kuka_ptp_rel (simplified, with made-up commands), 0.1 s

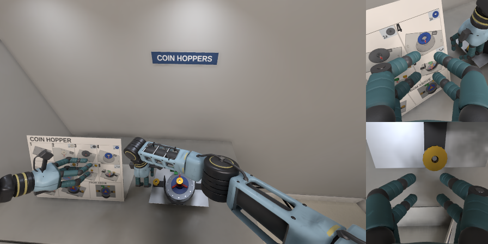R joints 65 -18 -82 44 62 -84 -108, 460 133 67, -1 -1 -100, -99 17 1, 34, tips 18 -24 131, 19 27 131, -19 23 131, -19 -24 131. L joints 48 108 -72 124 145 -21 22, 442 333 228, 63 -53 -57, -64 -77 0, 18, tips 18 17 130, 19 -17 131, -19 -17 131, -19 17 131. Torso joints 813. Base. Camera 138 -4 665, 77 -9 -63, -11 -99 0

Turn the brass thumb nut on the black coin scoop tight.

R: PTP_REL {A1 -0.92, A2 5.17, A3 -0.22, A4 8.33, A5 -0.43, A6 -1.33, A7 2.80}
R: GRIP(30.4)
R: SET_index({index_x 0.0, index_y 1.1, index_z 0.3})
L: PTP_REL {A1 0.04, A2 0.04, A3 -0.05, A4 0.04, A5 0.04, A6 0.01, A7 -0.06}
L: GRIP(18.4)
